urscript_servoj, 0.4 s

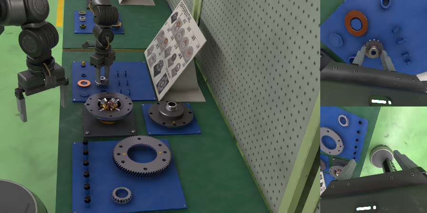R joints 139 50 -131 126 -72 23 -155, 420 -360 312, 0 0 -100, -73 -69 0, 110. L joints 88 40 -118 102 -62 -7 117, 484 309 37, 0 0 -100, 55 83 0, 44. Torso joints 784. Base. Camera 707 -1318 987, 2 83 -55, 100 3 9
servoj([2.4213, 0.8690, -2.2872, 2.1981, -1.2552, 0.4012, -2.6999]) # right
rq_move(0) # right
servoj([1.5361, 0.6960, -2.0609, 1.7737, -1.0758, -0.1252, 2.0404]) # left
rq_move(153) # left
set_torso([0.784])
set_base([0.000, 0.000, 0.0000])

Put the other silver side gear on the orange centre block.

servoj([1.5319, 0.6950, -2.0613, 1.7710, -1.0731, -0.1277, 2.0382]) # left
rq_move(206) # left
set_base([0.000, 0.000, -0.0001])
